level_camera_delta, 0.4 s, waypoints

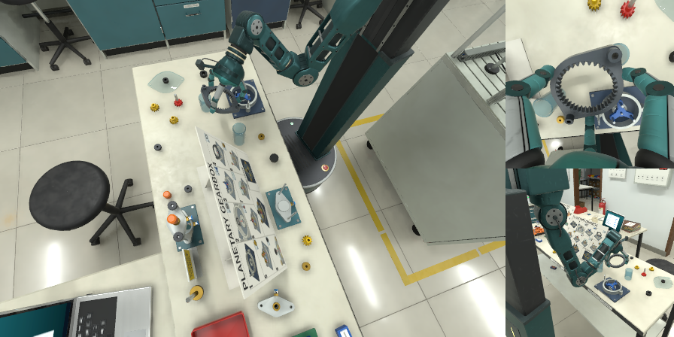R -71 658 526, -28 95 -9, 36 19 91, 109, tips 0 -67 153, 52 30 153, -53 31 152. Base. Camera 787, 6 93 37, 100 -6 0

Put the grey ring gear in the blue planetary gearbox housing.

R537512547494548485485t500521500i476481497m527481497
